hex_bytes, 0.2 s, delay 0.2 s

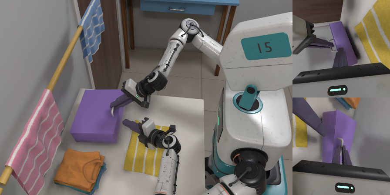R -145 924 785, -73 68 9, -68 -73 9, 7. L -90 958 717, -71 31 64, 22 95 -22, 0. Base. Camera 1054, 0 74 67, 100 0 0

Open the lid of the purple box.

800800800800800800F3884B83889071F90F87FFFF800800800
